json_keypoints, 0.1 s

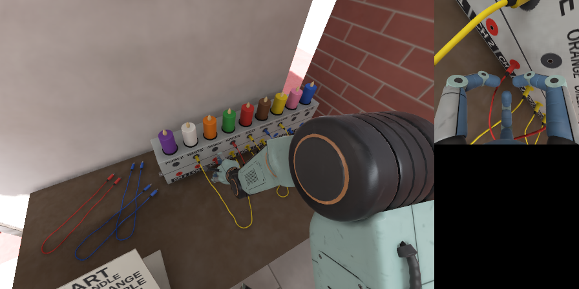R 393 438 70, 44 57 -69, 90 -24 37, 24, tips 0 -20 132, 17 10 132, -17 10 132. Base. Head 30 51. Camera 39 249 714, 54 32 -78, 51 -86 0
{"arm": {"points": [340.7, 369.6, 153.1, 373.5, 443.4, 61.7, 413.2, 432.8, 78.0], "thumb": [0.0, -20.4, 132.4], "index": [17.2, 9.9, 132.4], "middle": [-17.4, 9.9, 132.3]}, "base": [0.0, 0.0, 0.000], "head": [0.530, 0.890]}

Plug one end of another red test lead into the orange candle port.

{"arm": {"points": [338.1, 348.2, 183.8, 374.1, 422.0, 93.5, 413.5, 410.2, 110.5], "thumb": [0.0, -20.7, 132.8], "index": [18.0, 10.8, 132.9], "middle": [-17.2, 9.6, 132.4]}, "base": [0.0, 0.1, 0.000]}
